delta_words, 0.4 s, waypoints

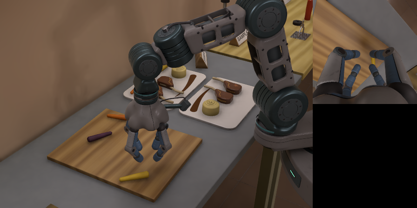R -28 691 886, 0 100 1, -65 1 -76, 43, tips 0 -31 157, 31 0 158, 0 31 157, -31 0 158. Base. Camera 772, 0 53 85, 100 1 0

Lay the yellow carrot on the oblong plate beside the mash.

R left 24 down 14 near 34 ccw 9 close 1t500501500i500500500m500500500r499500500 B500500500
